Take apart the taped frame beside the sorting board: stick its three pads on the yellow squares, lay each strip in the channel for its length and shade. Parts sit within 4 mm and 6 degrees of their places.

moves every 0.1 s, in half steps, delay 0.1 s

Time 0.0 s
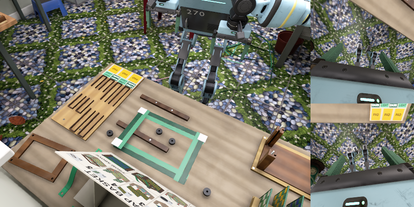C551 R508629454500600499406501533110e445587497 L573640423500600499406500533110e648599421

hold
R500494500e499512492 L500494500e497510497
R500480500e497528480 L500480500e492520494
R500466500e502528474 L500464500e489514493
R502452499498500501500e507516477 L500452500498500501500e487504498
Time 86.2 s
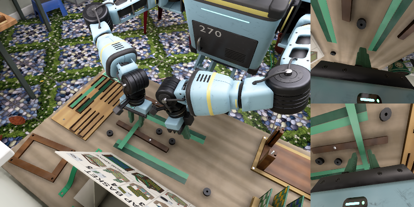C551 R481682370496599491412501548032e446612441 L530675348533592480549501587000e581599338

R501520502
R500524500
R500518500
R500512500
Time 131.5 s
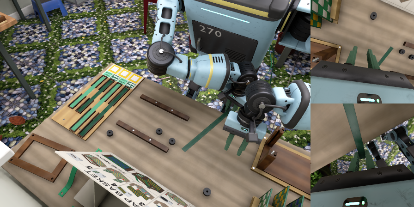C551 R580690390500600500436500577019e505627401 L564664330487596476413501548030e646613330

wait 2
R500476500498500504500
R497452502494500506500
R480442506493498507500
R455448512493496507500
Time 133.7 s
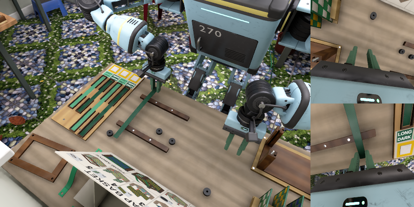C551 R499682414497600496417500556018e439605457 L564664330487596476413501548030e646613330

R500520500505500497500
R500508500502500499514
hold
hold
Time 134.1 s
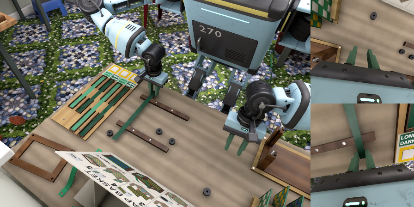C551 R498687414500600499417500555027e440608457 L564664330487596476413501548030e646613330

hold
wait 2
R493484490
R484472475
R467478450
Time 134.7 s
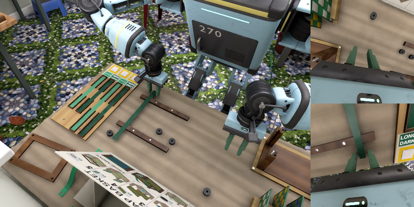C551 R498686413500600499416500555032e439607457 L564664330487596476413501548030e646613330

R455492431e505482478
R449498421e506484472
R447498418e510490467
R449500421e509496470
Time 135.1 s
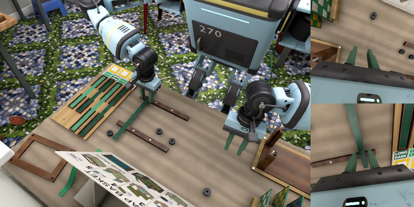C551 R489683400500600499416500555032e440603454 L564664330487596476413501548030e646613330

R455504431500500500500e511500469
R471516455
R487526480
R498520497
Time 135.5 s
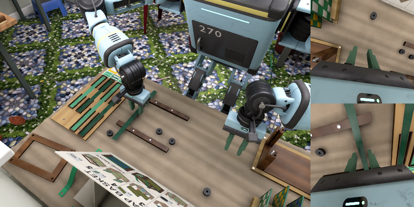C551 R480684386500600500416500555032e442603448 L564664330487596476413501548030e646613330

hold
R500500500
hold
R500500500500500500482
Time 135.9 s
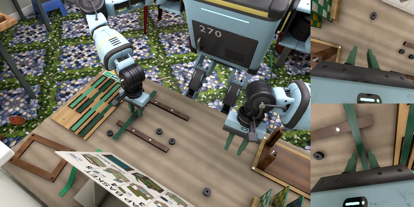C551 R480686385500600499416500555032e442604447 L564664330487596476413501548030e646613330

R500500500
hold
hold
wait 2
R498478501
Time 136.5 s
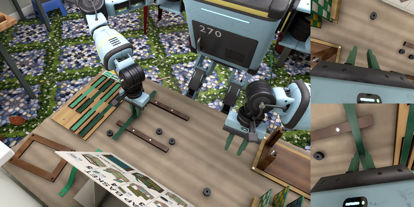C551 R480686385500600500416500555018e442605447 L564664330487596476413501548030e646613330

R491456501
R464454507
R434468512
R407484515e483480551
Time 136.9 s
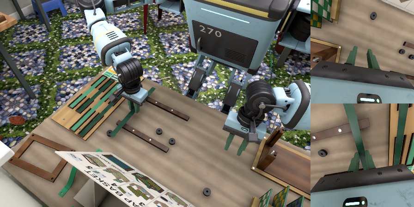C551 R477679386500600499416500555018e441601450 L564664330487596476413501548030e646613330

R397496517
R397502517
R408508516
R437520510
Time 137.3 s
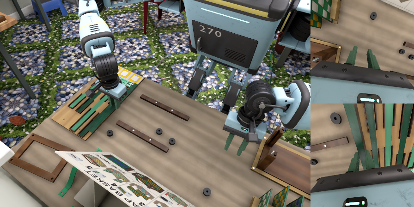C551 R456678389500600500416500555018e438599461 L564664330487596476413501548030e646613330

R467530505
R488522500
R498508501
R500500500
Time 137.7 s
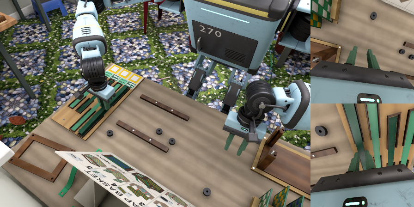C551 R447682391500600500416500555018e438601463 L564664330487596476412501548030e646613330

hold
R500502500
R502508499
R502516499
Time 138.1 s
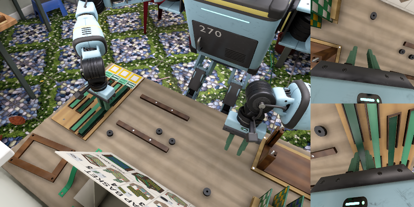C551 R447683391500600500416500555018e438601463 L564664330487596476413501548030e646613330

R500518500
R500516500
R500510500
R500504500500500500510
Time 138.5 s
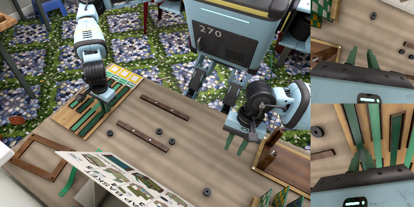C551 R447686391500600500416500555018e438603462 L564664330487596476413501548030e646613330

R500500500500500500509
hold
hold
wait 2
R500478500e498484504
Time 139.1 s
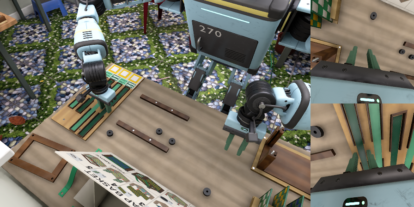C551 R447686391500600500416500555027e438603462 L564664330487596476413501548030e646613330

R499456503500500500533e497474509
R504436509e495470518
R510426515e495468525
R514420522
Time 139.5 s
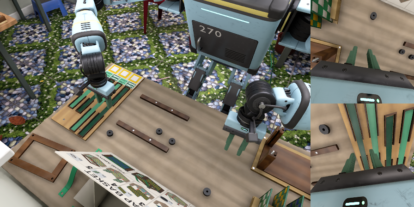C551 R447676392500600500416500555050e437599464 L564664330487596476413501548030e646613330

R515418524
R512436523
R509454513
R504476507
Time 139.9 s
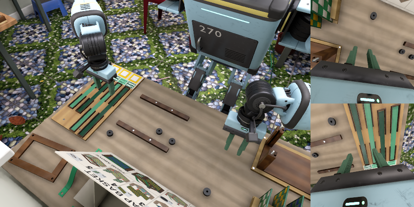C551 R450660397500600499416500555060e437593471 L564664330487596476413501548030e646613330

hold
hold
hold
hold
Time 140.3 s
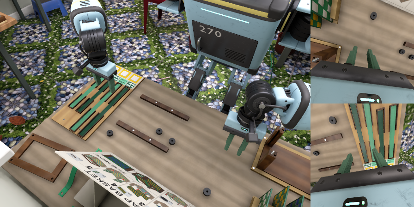C551 R451659397500600500416500555060e436592472 L564664330487596476413501548030e646613330

hold
hold
hold
hold
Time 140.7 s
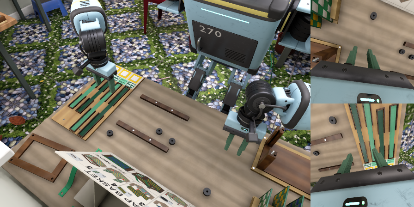C551 R451659397500600500416500555060e436592472 L564664330487596476413501548030e646613330

hold
hold
hold
hold
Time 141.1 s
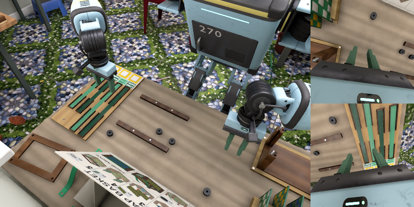C551 R451659397500600500416500555060e436592472 L564664330487596476413501548030e646613330

done
